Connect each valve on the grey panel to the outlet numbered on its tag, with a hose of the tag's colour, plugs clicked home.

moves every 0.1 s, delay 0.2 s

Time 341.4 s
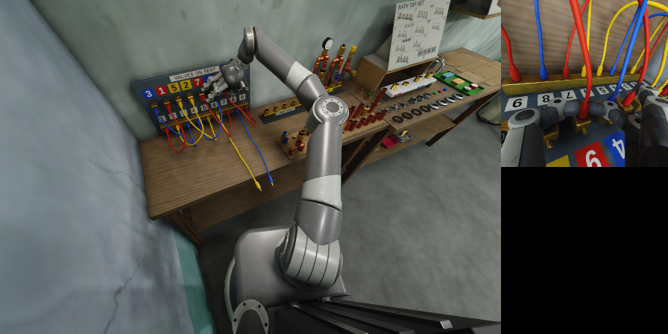C556 R467629442449586509423460450007t500483657i530596676m500513658r470597676e556591357

R496498510
R495498511
hold
R495498511
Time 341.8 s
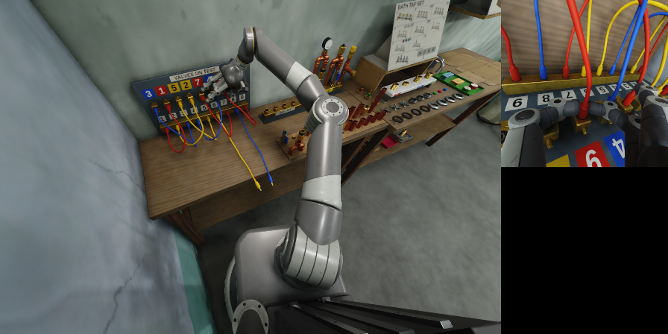C556 R467629442449586509423460451007t500483657i530596676m500513658r470597676e556591357

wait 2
R498499506t500506497m500490495
R499499502t500499500m500499500
R499499501t500498500m500501500
Rt500497500m500502500
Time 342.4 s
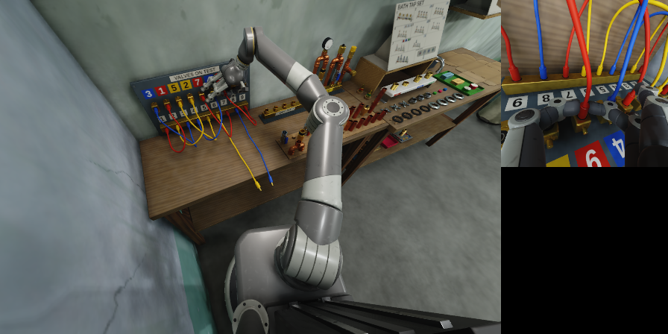C556 R467629442449586510423460450008t500482657i530596676m500514658r470597676e558591357

Rt500497500m500503500
Rt500496501i500508496m500505500r500508496
Rt500495501i500517490m500505501r500516491
Rt500495501i500521487r500520487
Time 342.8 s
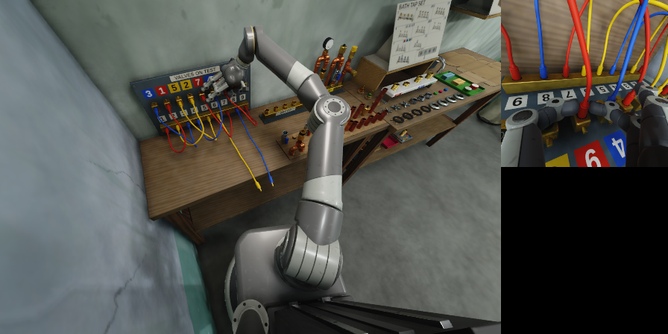C556 R468629442450586509423460450013t500479657i530596676m500516659r470597676e558591356

Rt500493502i500516489m500504501r500515489
R503499497t500492502i500512490r500509492
R505497492i500508493m500503500r500509492
R508493485t500498500i500506495r500508493
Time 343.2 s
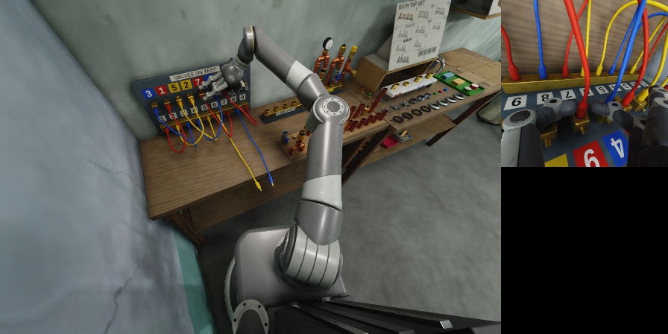C556 R467629442450586509423460450022t500476657i530616664m500521660r470615665e557590356

R511488478t500502499m500501500e523496492
R515479474500500498500t500503499r500507494
R518473472501502497500r500503497
R518476468501507496500r500505496
